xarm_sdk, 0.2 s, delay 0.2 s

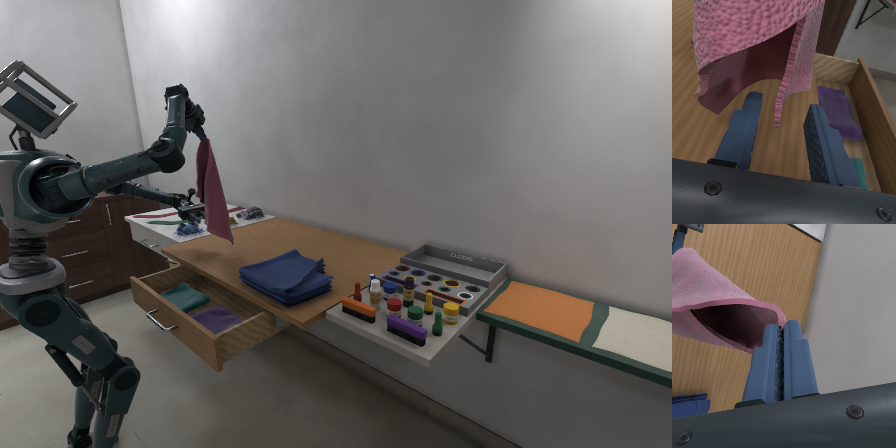R 558 -135 1340, 56 37 -74, 62 40 67, 3. L 547 -75 986, 0 -97 -22, -100 0 -1, 33. Base. Camera -163 -1512 1403, 71 64 -29, 67 -74 -1
right.set_servo_cartesian([558.4, -135.1, 1340.1, 137.8, -0.2, 122.9])
right.set_gripper_position(23)
left.set_servo_cartesian([546.6, -75.0, 985.9, -178.7, -77.0, -91.3])
left.set_gripper_position(255)
base.move(0.0, 0.0, 0.0)

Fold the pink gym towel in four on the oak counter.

right.set_servo_cartesian([558.3, -135.1, 1340.0, 137.7, -0.2, 123.0])
right.set_gripper_position(35)
left.set_servo_cartesian([547.0, -83.6, 983.5, -179.2, -77.1, -90.7])
left.set_gripper_position(232)
base.move(0.1, 0.0, 0.0)
